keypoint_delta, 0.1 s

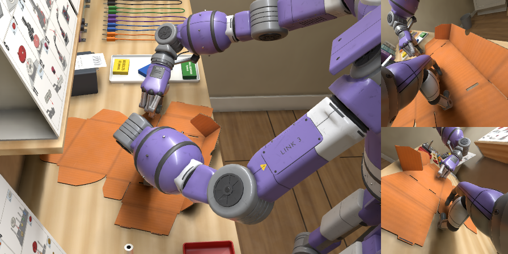R -68 902 1188, -14 95 -27, -23 -30 -93, 12, tips 18 27 108, 18 64 107, 6 43 74, -10 40 66. L -53 911 969, -2 100 -2, -26 -2 -97, 30, tips 16 -15 107, 16 -77 107, 6 -44 74, -10 -40 66. Base. Camera 909, 2 62 79, 100 -4 0

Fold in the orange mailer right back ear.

R498496506496492469499489479t499503497i500500500m500500500r500500500 L500520496499498489501502498t501503499i498493506m500500499r500500501 B500500500
